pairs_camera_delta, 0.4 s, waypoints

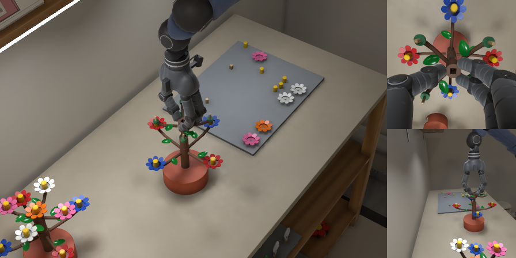R -30 -28 1663, 5 72 69, 71 46 -53, 16, tips 0 -20 177, 15 19 178, -15 18 178. Base. Camera 1390, -3 -70 -71

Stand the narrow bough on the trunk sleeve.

position x=+0 y=+3 z=+3 rotation rx=+0.4 ry=+0.2 rz=-0.2 grip=-14 thumb thumb_x=+0 thumb_y=+6 thumb_z=-2 index index_x=+0 index_y=-4 index_z=-1 middle middle_x=+0 middle_y=-4 middle_z=-1 | base forward=+0 left=+0 turn_left=+0.0
